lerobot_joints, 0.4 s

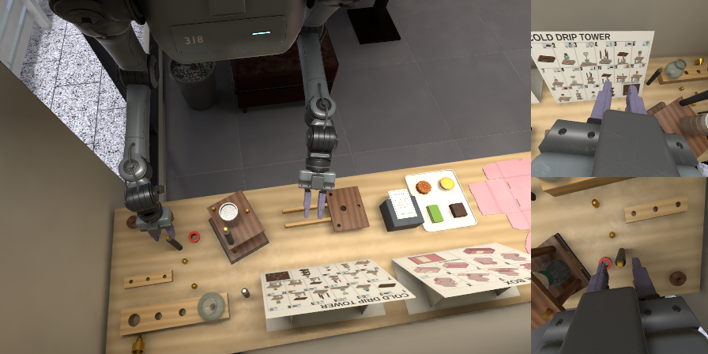R joints -26 3 8 102 -16 -60 9, 310 -293 193, 26 0 -97, 0 -100 0, 40. L joints -41 -3 -4 124 -8 -30 -10, 358 167 357, 79 -18 -59, -26 -96 -5, 26. Torso joints 747. Base. Camera 604 -8 1164, -42 7 -90, 15 99 0
{"right_j1.pos": -26.4, "right_j2.pos": 2.8, "right_j3.pos": 8.1, "right_j4.pos": 102.0, "right_j5.pos": -15.6, "right_j6.pos": -60.3, "right_j7.pos": 9.1, "right_grip.pos": 42, "left_j1.pos": -41.1, "left_j2.pos": -3.0, "left_j3.pos": -3.6, "left_j4.pos": 124.0, "left_j5.pos": -8.3, "left_j6.pos": -30.1, "left_j7.pos": -10.3, "left_grip.pos": 28, "t1.pos": 746.6, "forward.pos": 0.0, "left.pos": 0.0, "turn_left.pos": 0.0}

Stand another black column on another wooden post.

{"right_j1.pos": -24.2, "right_j2.pos": 4.1, "right_j3.pos": 5.7, "right_j4.pos": 94.2, "right_j5.pos": -12.3, "right_j6.pos": -54.9, "right_j7.pos": 8.1, "right_grip.pos": 42, "left_j1.pos": -41.1, "left_j2.pos": -2.9, "left_j3.pos": -3.6, "left_j4.pos": 124.1, "left_j5.pos": -8.4, "left_j6.pos": -30.1, "left_j7.pos": -10.2, "left_grip.pos": 28, "t1.pos": 746.5, "forward.pos": 0.0, "left.pos": 0.0, "turn_left.pos": 0.0}
